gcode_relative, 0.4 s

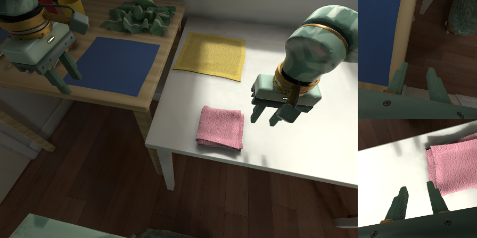R 484 -146 84, -1 0 -100, 0 100 0, 36. L 444 314 161, -1 0 -100, -100 0 1, 36. Base. Head 12 57. Camera 214 14 448, 53 11 -84, 20 -98 0

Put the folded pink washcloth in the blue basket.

T1 G91 G1 X1.7 Y41.4 Z-0.8 A-4.0 B-0.3 C0.0 S39.5
